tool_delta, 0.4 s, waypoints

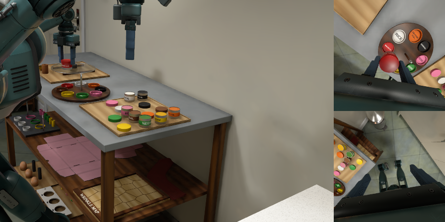R -83 200 980, 0 100 0, 8 0 -100, 110. L -425 408 1673, 0 100 0, 92 0 -40, 51. Base. Camera 1368, 2 35 94, 100 -6 0

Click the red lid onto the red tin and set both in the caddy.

R500500500 L504493539501500497488 B500500500
